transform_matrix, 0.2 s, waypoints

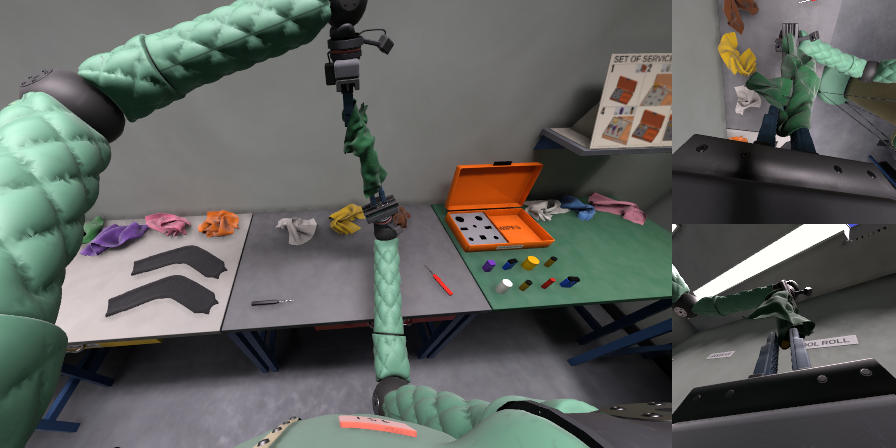R 698 -173 1188, 2 31 95, 14 -94 31, 17. L 705 -87 1385, -1 -9 -100, -100 9 0, 18. Base. Head -5 44. Camera 146 -7 1582, 71 -6 -70, -9 -100 0
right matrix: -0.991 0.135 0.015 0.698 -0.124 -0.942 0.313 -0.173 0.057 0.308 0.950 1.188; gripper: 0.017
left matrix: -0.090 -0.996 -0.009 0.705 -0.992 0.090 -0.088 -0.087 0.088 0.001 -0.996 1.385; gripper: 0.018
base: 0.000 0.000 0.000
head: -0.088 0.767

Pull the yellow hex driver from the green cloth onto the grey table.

right matrix: -0.991 0.135 0.016 0.698 -0.123 -0.942 0.313 -0.174 0.057 0.309 0.950 1.187; gripper: 0.015
left matrix: -0.090 -0.996 -0.008 0.704 -0.992 0.090 -0.088 -0.085 0.089 0.000 -0.996 1.389; gripper: 0.009
